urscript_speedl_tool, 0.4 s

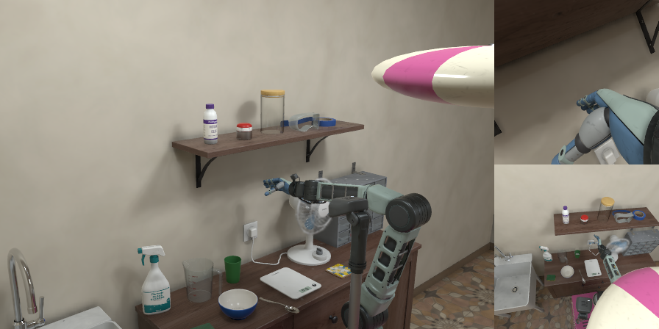R 82 589 1849, -95 30 5, -1 -20 98, 81, tips 13 -10 103, 18 89 104, 3 90 105, -11 90 102, -24 88 86. Camera 1799, 0 25 97, 100 0 0

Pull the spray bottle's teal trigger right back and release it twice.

speedl(in_tool([0.019, -0.166, 0.157, -0.23, -0.13, 0.30]), a=5)
rq_move(0)
set_thumb([0.000, 0.000, 0.000])
set_index([0.000, 0.000, 0.000])
set_middle([0.000, 0.000, 0.000])
set_ring([0.000, 0.000, 0.000])
set_little([0.000, 0.000, 0.000])
